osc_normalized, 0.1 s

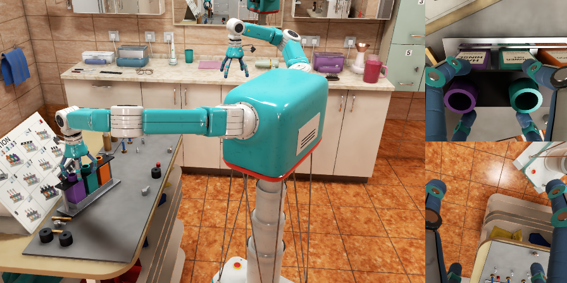R 390 -299 320, 0 0 -100, 0 100 0, 126, tips 0 -73 123, 72 0 123, 0 72 123, -72 0 123. L 502 537 137, -1 0 -100, 80 -60 -1, 75, tips 0 45 123, 44 0 124, 0 -43 124, -44 0 124. Base. Camera -556 1188 868, 52 -72 -47, -81 -59 0

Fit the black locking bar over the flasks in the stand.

[0.000, 0.000, 0.000, 0.000, 0.000, 0.000, -1.00, 0.000, 0.000, 0.000, 0.000, 0.000, 0.000, 0.000, 0.000, 0.000, 0.000, 0.000, 0.000, 0.000, 0.000, 0.000, 0.000, 0.000, 0.000, -0.32, 0.000, 0.000, 0.000, 0.000, 0.000, 0.000, 0.000, 0.000, 0.000, 0.008, 0.000, 0.002, 0.000, 0.000, 0.000]
